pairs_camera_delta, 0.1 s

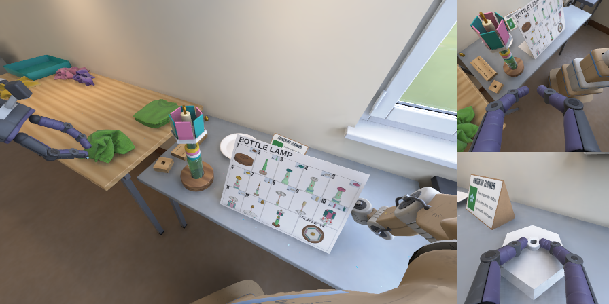R 445 102 820, -3 -42 91, 100 -2 2, 17, tips 0 -16 145, 0 17 146. L -330 -8 403, 58 42 69, 29 69 -66, 13, tips 0 15 146, 0 -14 147. Base. Head -20 45. Camera 678, 0 -71 -71

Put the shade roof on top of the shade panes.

R: position x=+0 y=-20 z=-15 grip=-15 thumb thumb_x=+0 thumb_y=+11 thumb_z=-4 index index_x=+0 index_y=-16 index_z=-6 | L: position x=+0 y=+0 z=+0 rotation rx=+0.1 ry=+0.1 rz=-0.1 grip=-1 index index_x=+0 index_y=+0 index_z=+0 | base forward=+0 left=+0 turn_left=+0.0 | head pan=+0.1 tilt=+0.0
